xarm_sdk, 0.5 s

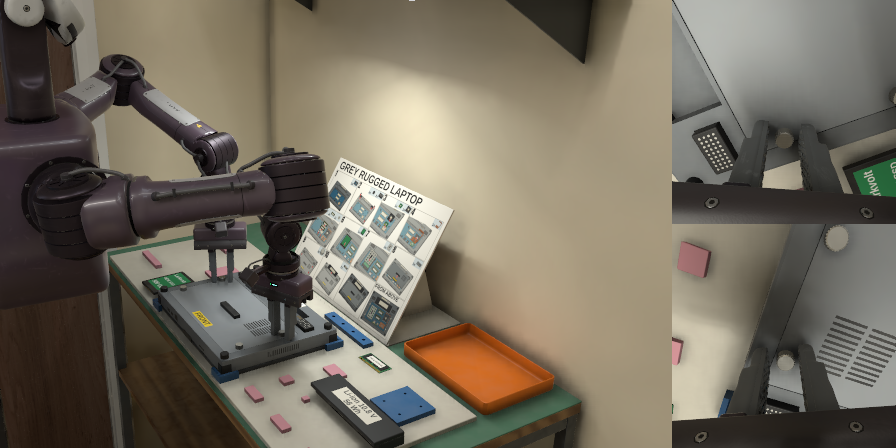R 446 -69 840, 1 0 -100, -49 87 0, 23. L 424 212 841, 0 0 -100, -92 38 0, 23. Base. Camera -70 -1274 1564, 43 83 -36, 89 -46 1
right.set_servo_cartesian([445.9, -68.8, 840.4, -180.0, 0.3, -150.6])
right.set_gripper_position(175)
left.set_servo_cartesian([423.8, 212.1, 840.6, 180.0, -0.1, -112.4])
left.set_gripper_position(181)
base.move(0.0, 0.0, 0.0)

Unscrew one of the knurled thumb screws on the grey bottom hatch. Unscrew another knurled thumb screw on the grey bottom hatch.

right.set_servo_cartesian([445.6, -69.2, 840.4, -179.9, 0.2, -178.2])
right.set_gripper_position(5)
left.set_servo_cartesian([423.4, 212.6, 840.7, 180.2, 0.2, -139.8])
left.set_gripper_position(4)
base.move(0.0, -0.1, 0.0)
